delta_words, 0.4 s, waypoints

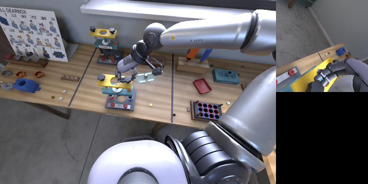R -46 381 256, 0 100 -1, -99 0 -13, 25, tips 14 19 105, 21 57 105, 5 57 105, -8 36 47. Base. Head -6 63. Camera 614, 0 89 45, 100 0 0

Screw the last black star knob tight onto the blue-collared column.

R right 0 cw 1 open 8t499496500i499504500m500504500r500500500 B500500500 E500499
